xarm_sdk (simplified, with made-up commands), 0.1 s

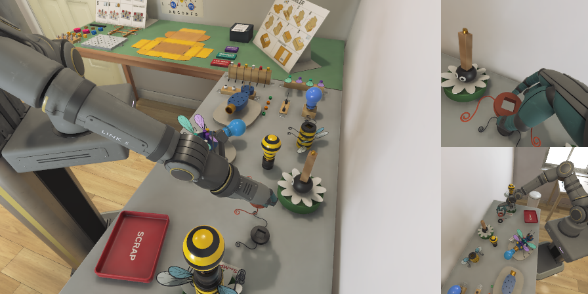R 482 -299 131, 27 34 -90, 78 -62 0, 27, tips 12 12 104, 13 66 105, 5 38 53. Base. Camera 354 -598 594, 11 71 -70, 99 -16 -2
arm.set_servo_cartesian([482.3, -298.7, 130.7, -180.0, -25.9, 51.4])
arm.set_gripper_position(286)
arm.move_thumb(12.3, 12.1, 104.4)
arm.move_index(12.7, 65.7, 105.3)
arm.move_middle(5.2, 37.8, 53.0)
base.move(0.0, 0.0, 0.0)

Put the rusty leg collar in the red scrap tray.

arm.set_servo_cartesian([481.9, -298.6, 131.0, -180.1, -25.9, 51.5])
arm.set_gripper_position(125)
arm.move_thumb(13.3, 24.9, 102.5)
arm.move_index(13.9, 53.2, 103.3)
arm.move_middle(5.3, 37.9, 53.0)
base.move(-49.1, 22.7, 0.0)
